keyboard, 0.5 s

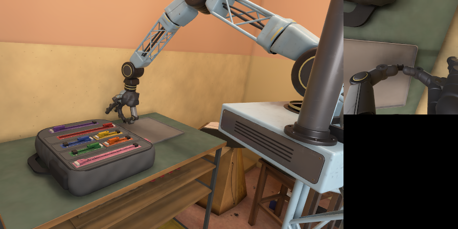R -206 424 1143, -12 99 9, -77 -15 62, 10, tips 0 -18 158, 30 117 162, 0 15 160, -30 118 162. Base. Camera 1184, 3 30 95, 100 -9 0

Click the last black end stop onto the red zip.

> a33 r83 s72 e1 x10 thumb 0 3 -2 index 0 -1 2 middle 0 -4 -2 ring 0 -3 2
